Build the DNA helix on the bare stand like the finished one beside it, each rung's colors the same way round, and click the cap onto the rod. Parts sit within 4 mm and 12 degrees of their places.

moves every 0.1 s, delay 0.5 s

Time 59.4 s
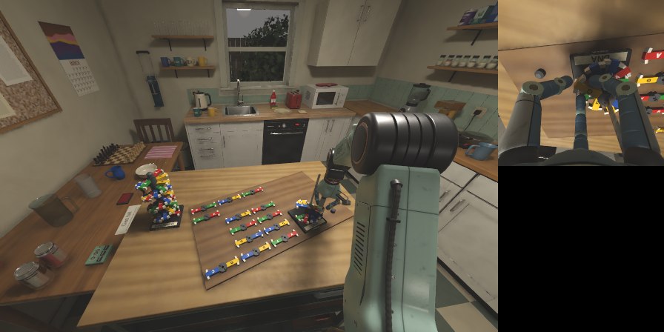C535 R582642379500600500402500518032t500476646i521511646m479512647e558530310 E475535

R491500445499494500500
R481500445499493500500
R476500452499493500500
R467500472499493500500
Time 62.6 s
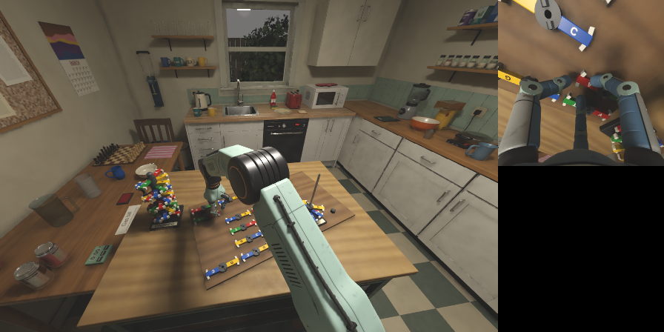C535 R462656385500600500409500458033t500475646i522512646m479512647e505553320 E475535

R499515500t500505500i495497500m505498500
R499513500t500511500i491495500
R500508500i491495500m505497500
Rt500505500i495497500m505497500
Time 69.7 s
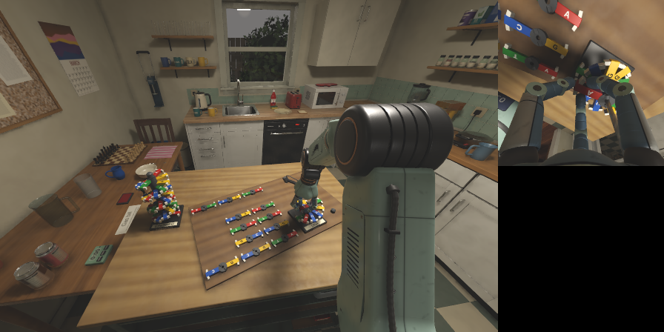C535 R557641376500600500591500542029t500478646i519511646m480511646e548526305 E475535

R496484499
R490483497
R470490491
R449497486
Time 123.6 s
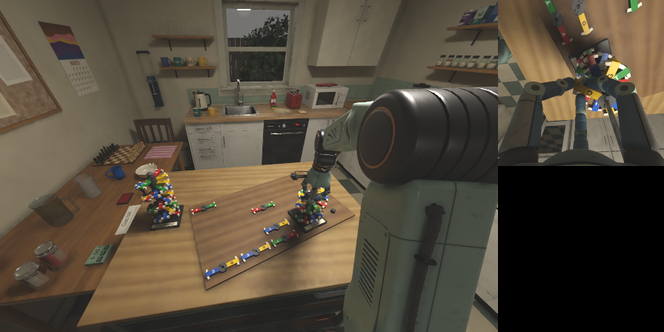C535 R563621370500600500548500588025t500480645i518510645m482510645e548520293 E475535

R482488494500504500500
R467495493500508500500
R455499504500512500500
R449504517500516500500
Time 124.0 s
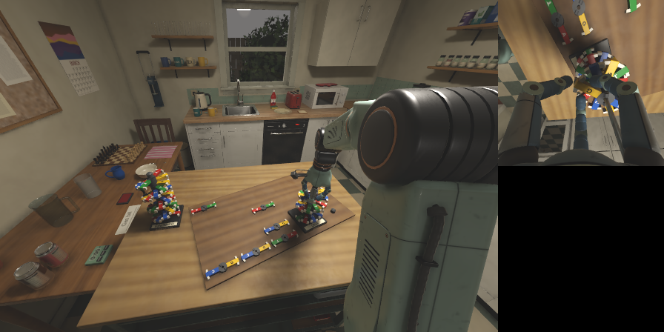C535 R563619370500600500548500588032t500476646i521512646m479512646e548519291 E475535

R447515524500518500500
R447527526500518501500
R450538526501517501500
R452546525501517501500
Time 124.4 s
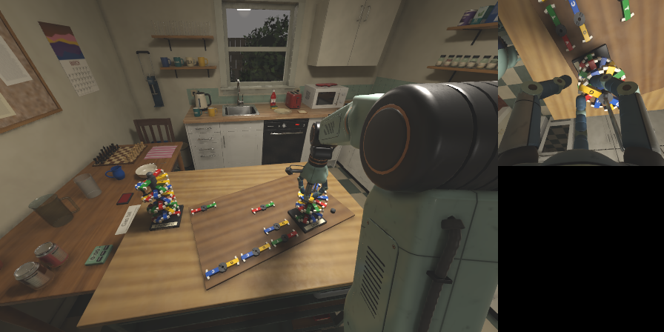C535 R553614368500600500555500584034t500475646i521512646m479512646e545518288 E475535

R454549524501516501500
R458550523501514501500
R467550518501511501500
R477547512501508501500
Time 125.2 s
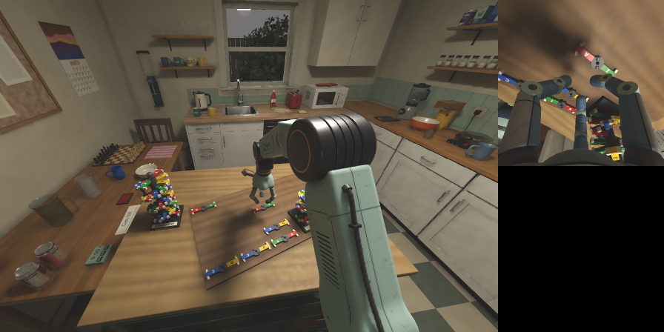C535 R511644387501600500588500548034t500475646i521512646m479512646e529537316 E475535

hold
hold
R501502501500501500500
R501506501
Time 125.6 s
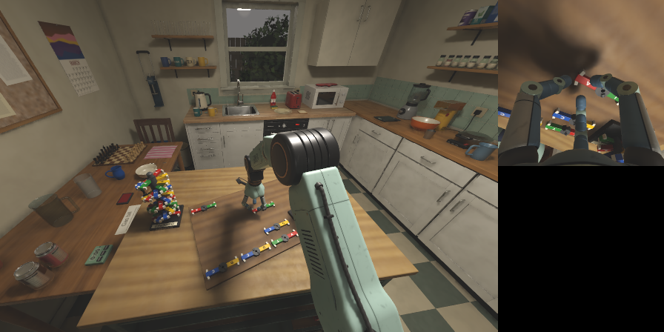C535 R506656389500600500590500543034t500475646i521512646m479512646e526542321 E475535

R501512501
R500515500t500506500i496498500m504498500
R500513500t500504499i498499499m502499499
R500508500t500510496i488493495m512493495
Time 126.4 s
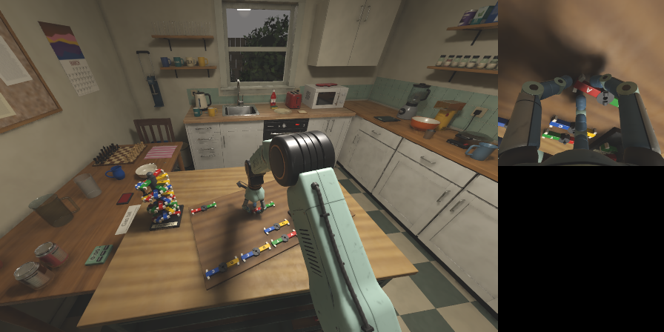C535 R507662390500600500590500543028t500479646i519511646m481511646e526545323 E475535

R500497500t500521487i473484481m527485481
R500490500t500522487i473485481m527485481
R500475500t500521488m526486482
R500461499i474486482
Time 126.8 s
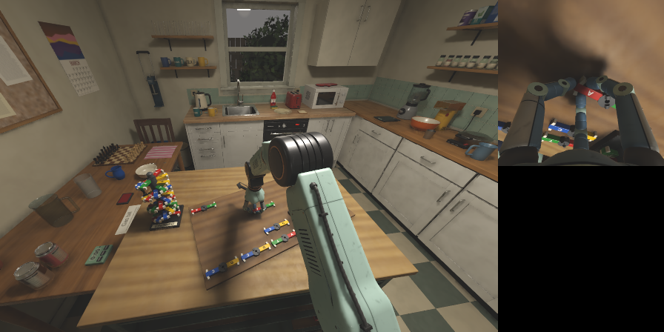C535 R507663390500600500590500543020t500483646i516509645m484509645e526545324 E475535

R501451499
R505444498500498500500t500520489
R516443494499491500500
R528444490499484499500
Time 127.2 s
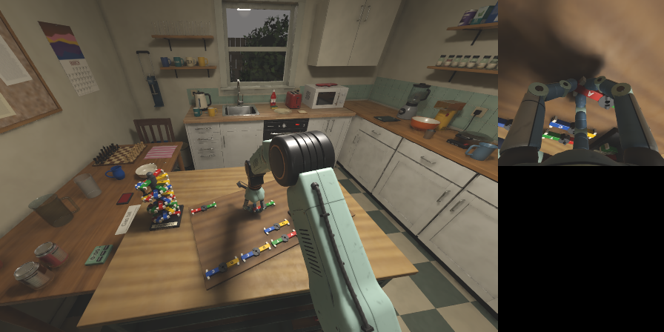C535 R507657390500600500590500543013t500485644i513507644m487507644e526543321 E475535

R538447487499479499500
R545448484499475500500
R549450483499473500500
R550452483500472499500
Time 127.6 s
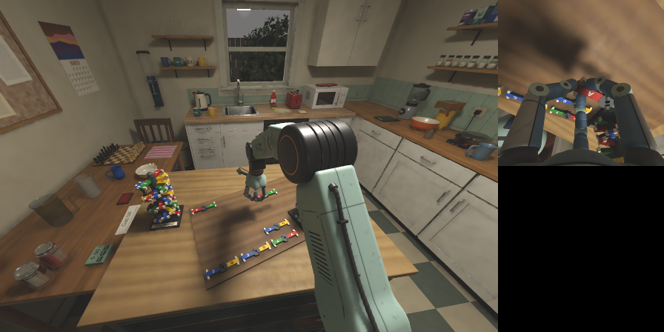C535 R510634388500600501588500548013t500486644i513507644m487507644e530533312 E475535

R551454483500471499500
R553459482499470499500
R556471481499468499500
R555485481499468499500
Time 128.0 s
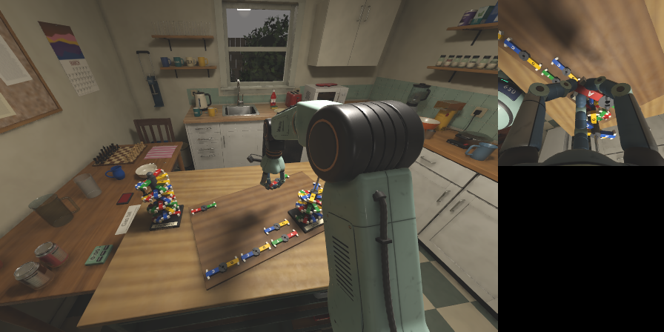C535 R528612383499600500566500575013t500486645i513507644m487507644e539523299 E475535

R552494483499471499500
R545499486499475499500
R530501490499483499500
R515501495499491499500
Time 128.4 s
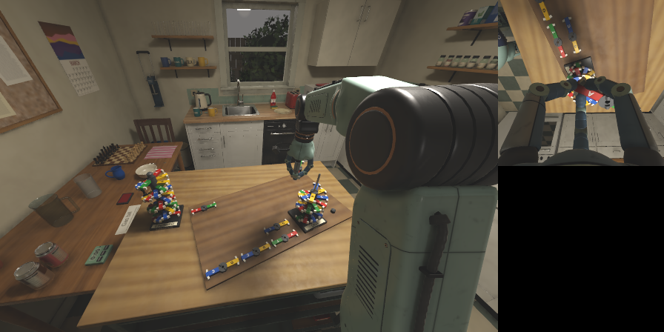C535 R551595375499600501527499596013t500486645i513507644m487507644e545518288 E475535

R506500498500496499500
hold
hold
hold
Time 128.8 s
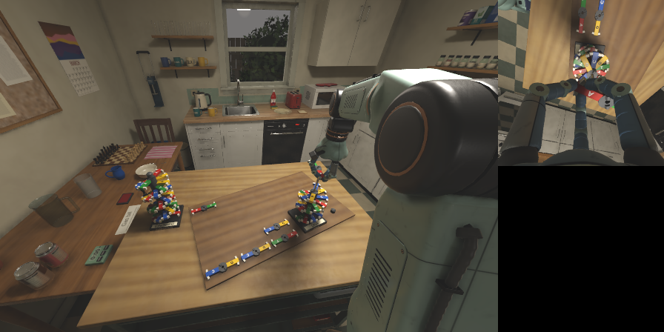C535 R569593369499600500491500600013t500486645i513507644m487507644e548516285 E475535

hold
R500501501
R500502501
R500505501
R500509500
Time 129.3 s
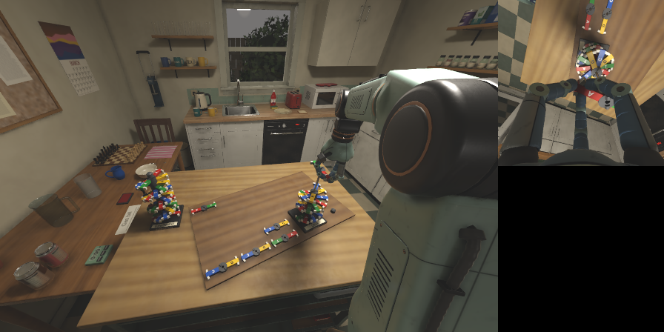C535 R571593368500600500487500599013t500486645i513507644m487507644e549516284 E475535

R501512500
R500512500
R500509500
R500506501
hold
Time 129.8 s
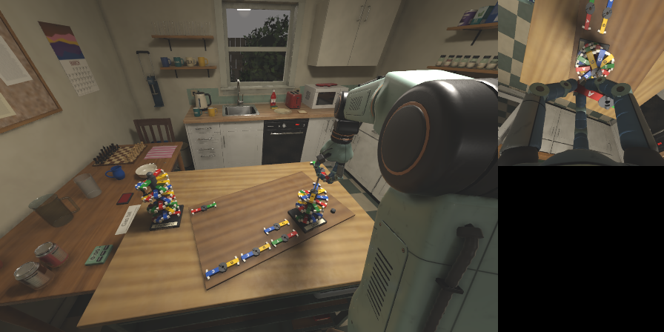C535 R571595369500600500487500599013t500486645i513507644m487507644e549517285 E475535

hold
hold
R500506500
R500514500
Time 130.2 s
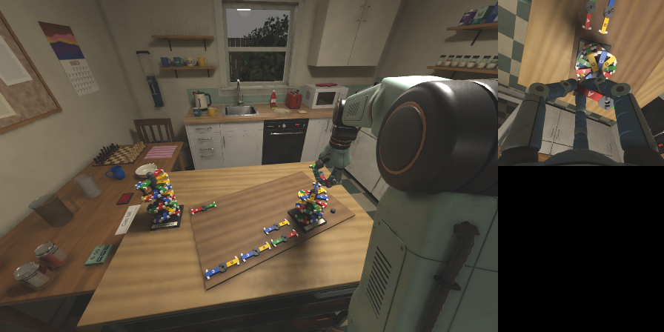C535 R571599369500600500487500599013t500485645i513507644m487507644e549517286 E475535

R500527501
R500537501
R500537501
R500530501
R500518501
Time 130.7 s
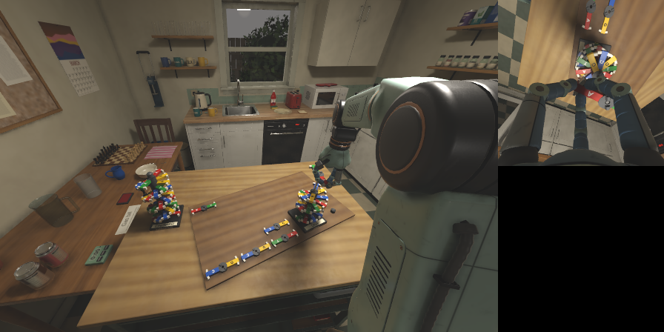C535 R571601369500600500487500599013t500485645i513507644m487507644e549517287 E475535

R500509501t500516491i480489487m520489487
Rt500506497i493496496m507496496
R500501501t500499500i501500500m499500500
R500499500t500497500i502502500m498502500
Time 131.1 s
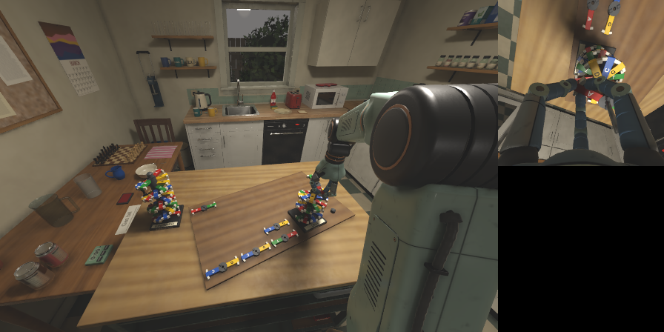C535 R571615369500600500488500599013t500485645i513506644m487507644e550519291 E475535

R500497500t500496500i504503500m496503500
Rt500494500i506504501m494504501
Ri506505502m494504502
Rt500496501i504503502
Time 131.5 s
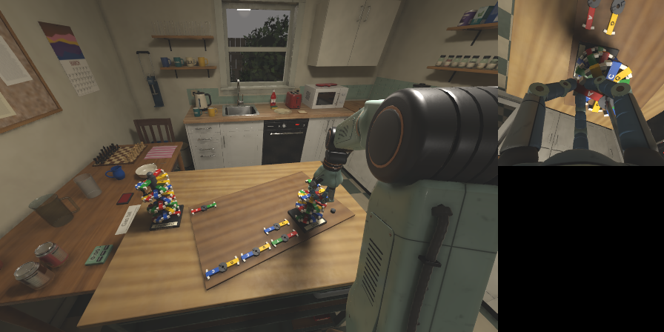C535 R571619369500600500488500599015t500484645i514506644m487507644e550519292 E475535

hold
R500499500
R500495500
R500490500
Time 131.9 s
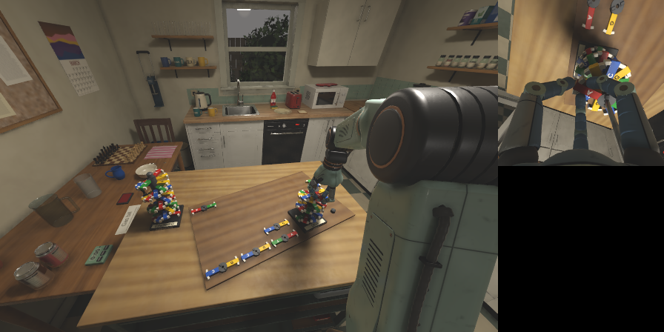C535 R571618369500600500488500599027t500478646i519510645m482510645e550519291 E475535

R499485497
R496484493500503500500
R484489485500513500500
R469499480500523500500
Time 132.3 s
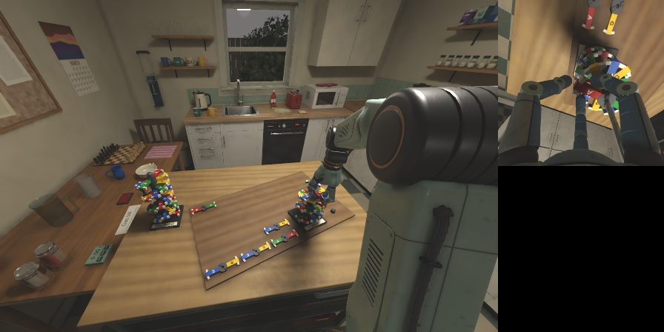C535 R571617369500600500488500599033t500475646i522512647m479512646e550519291 E475535

R454515485500532500500
R444529495500538501500
R441541501500541501500
R443548502500540501500
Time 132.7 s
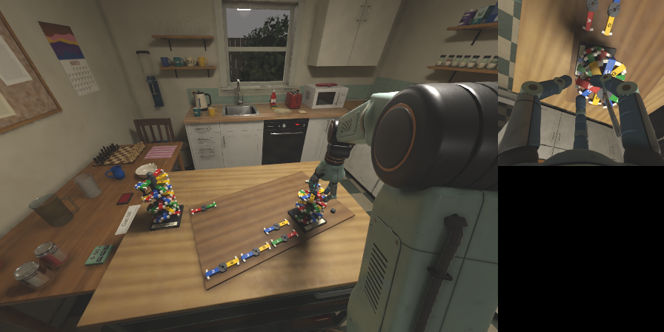C535 R568612365500600500496500600033t500475646i522512647m479512646e548517286 E475535

R446552501501538501500
R447553500501537501500
R456554501501531501500
R469551501500522501500
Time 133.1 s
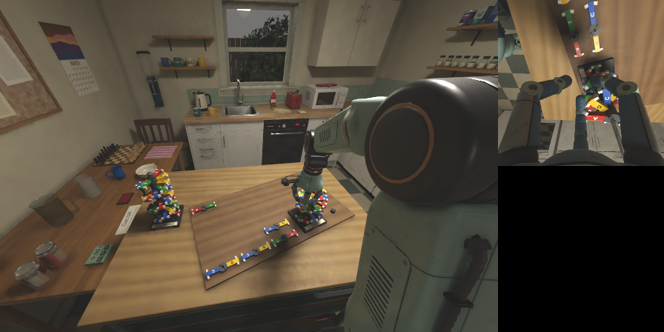C535 R546623362501600500548500588033t500475646i522512647m479512646e543517285 E475535

R483538501500512502500
R495521501
R500509500
hold
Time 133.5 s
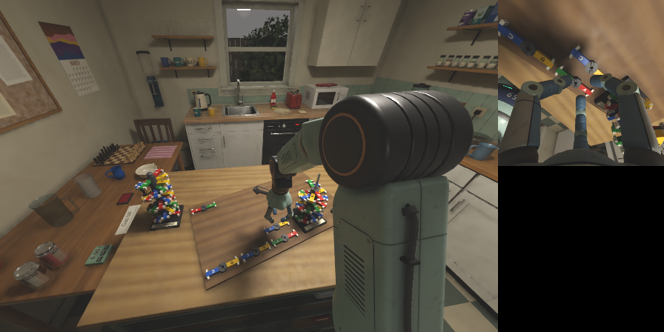C535 R524645361501600500585499552033t500475646i522512647m479512646e536523298 E475535

hold
hold
R500502500
R500505500
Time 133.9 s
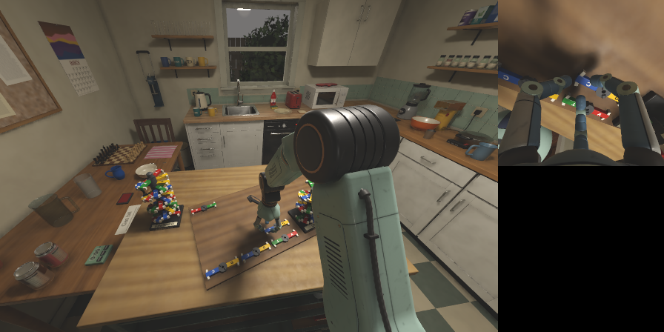C535 R520656361500600500590500543033t500475646i522512647m479512646e533528305 E475535

R500511501
R500515501t500506500i495497500m505498500
R500513500t500504499i497498499m503499499
R500508500t500510496i486493494m513493494
Rt500504500i495498500m504498500
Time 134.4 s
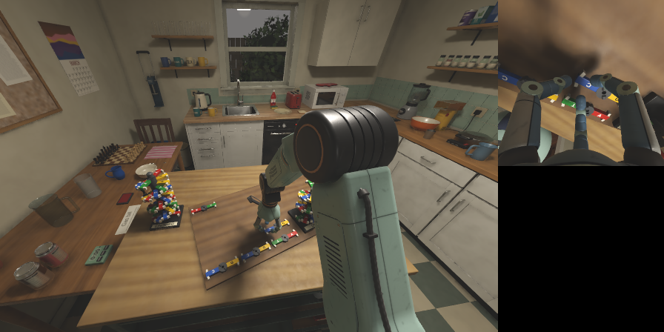C535 R520657361500600500590500543033t500475646i522512647m479512646e533528306 E475535

Rm501499502
Rt500502499i496498498m504498498
R500500500t500512493i483490489m517491489
R500496500t500520488i474485480m526485480
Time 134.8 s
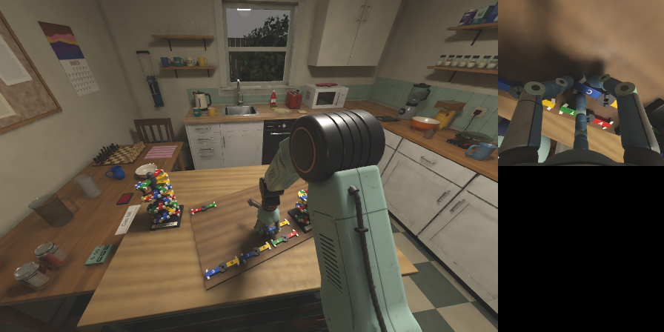C535 R520662362500600500590500543025t500480646i518510646m482511646e532530309 E475535

R500489500i474486480m525486481
R500472500i475487481m525487482
R500457499i475487482
R500446499500500499500
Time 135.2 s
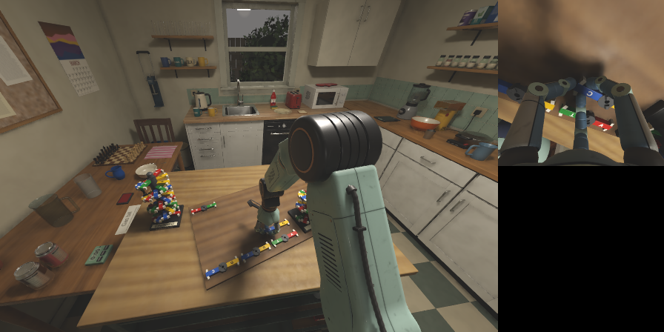C535 R520662362500600500590500543017t500483645i514508645m485508645e532530309 E475535

R501440500
R505439501500496500500
R512438502500489500500
R525439504499477499500
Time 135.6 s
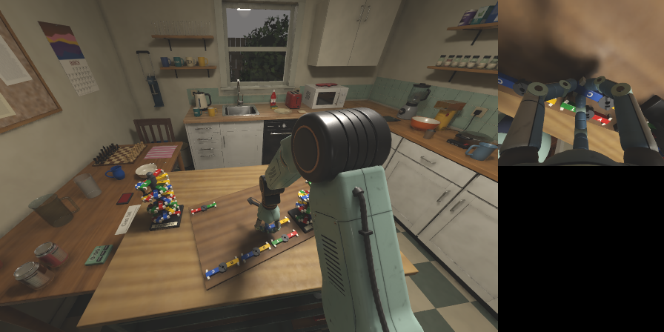C535 R520654362500600500590500543014t500485644i513507644m487507644e534525302 E475535

R538441506499465499500
R547443508499457500500
R550448508499454499500
R553460509499451499500
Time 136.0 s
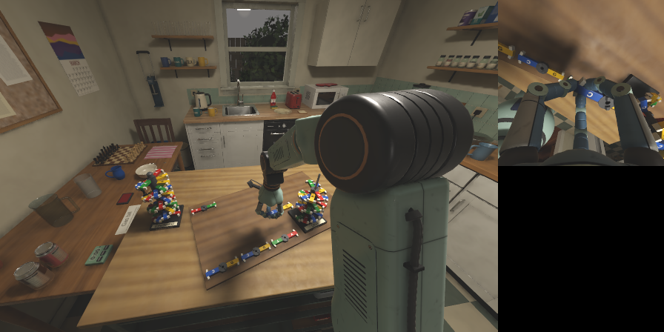C535 R521628362500600501588500547014t500485644i513507644m487507644e538518288 E475535

R555473510499449499500
R556487511499448499500
R555496510500449499500
R551501509500453499500
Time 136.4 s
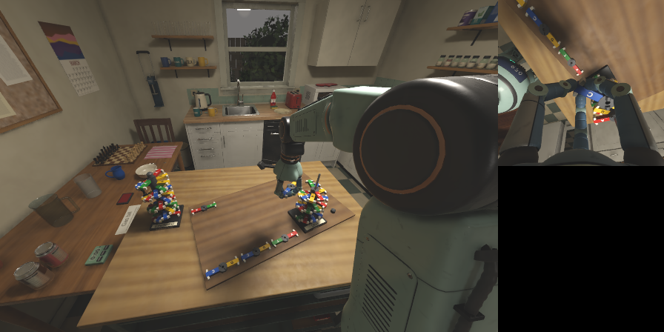C535 R538603365499600500552500585014t500485644i513507644m487507644e543515280 E475535

R545501508500459499500
R530502506500472499500
R516501503500484499500
R506500501
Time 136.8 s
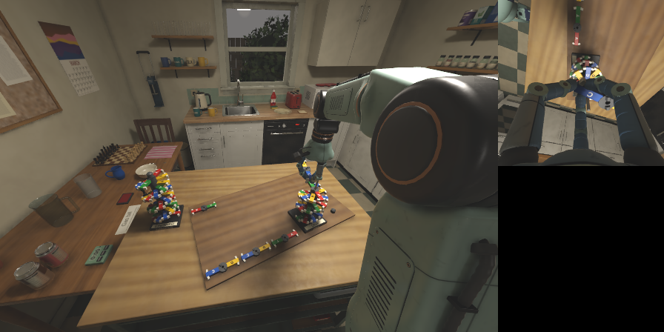C535 R561592369499600500480500598014t500485644i513507644m487507644e547516284 E475535

hold
hold
hold
hold
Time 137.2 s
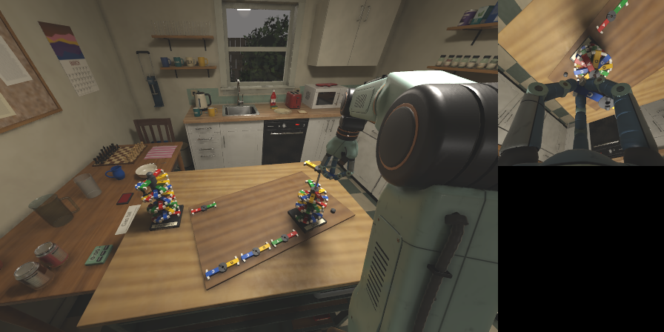C535 R577593372499600500434500575014t500485644i513507644m487507644e551518289 E475535

R500501500500499500500
R500502500500498500500
R501505500
R501509500
R500512500
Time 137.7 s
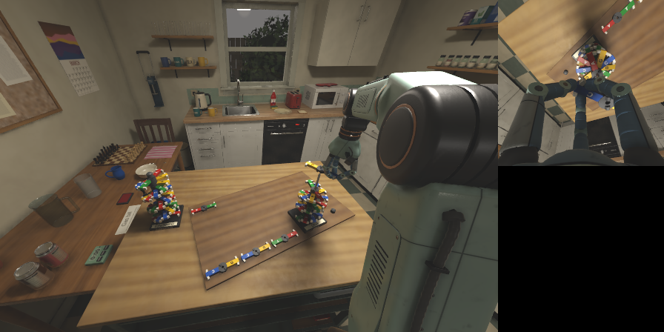C535 R578593372500600500432500573014t500485644i513507644m487507644e552518289 E475535

R500513500i474488482m525488483
R500510500
R500506500
hold
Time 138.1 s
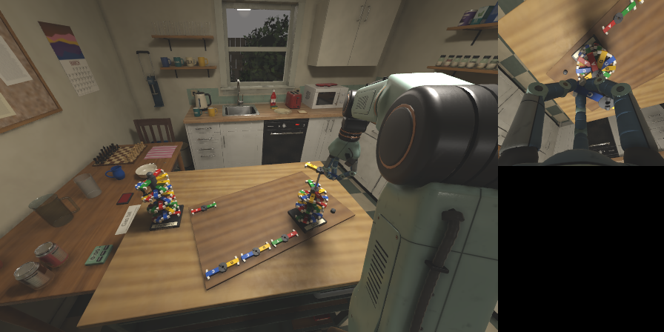C535 R578595372500600500431500572014t500485644i513507644m487507644e552518290 E475535

R500501500
hold
hold
R500504500
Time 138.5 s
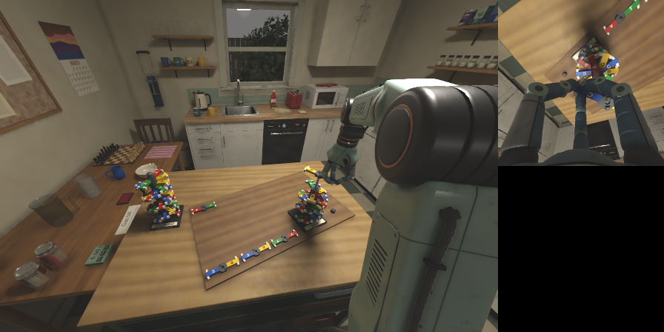C535 R578599372500600500431500572013t500485644i513507644m487507644e552519290 E475535

R500511500
R500523500
R500532500
R500531500t500517490m526489482
R500524501
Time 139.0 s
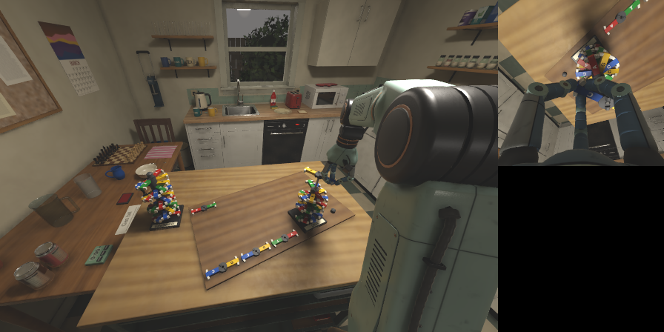C535 R578600372500600500431500572013t500485644i513507644m487507644e552519291 E475535

R500515500
R500507500t500513493i480491487m520491488
R500502500t500504498i493497497m507497497
R500501500t500499500i501500500m499500500
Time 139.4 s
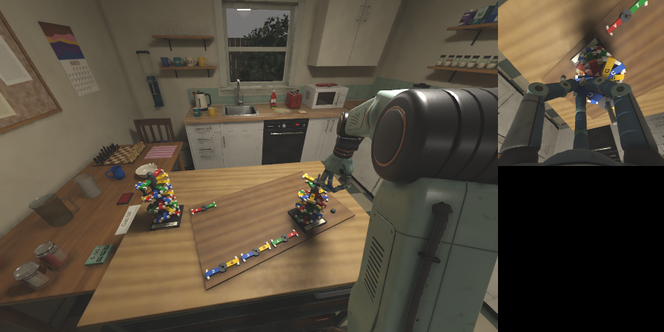C535 R578612372500600500431500572013t500485644i513507644m487508644e553520293 E475535

R500499500t500497500i502501500m498501500
R500498500t500497500i502502500m497502500
R500498500i502501500
Ri501501500
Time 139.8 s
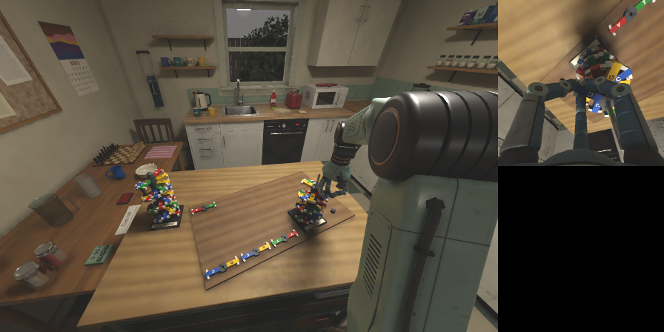C535 R578616372500600500431500572014t500485644i513507644m487508644e553521295 E475535

Rt500499500i502501500m499501500
Rt500496501i504502501m497501501
R500499500t500495502i504503502m497502502
R500495500i504502502m497502502
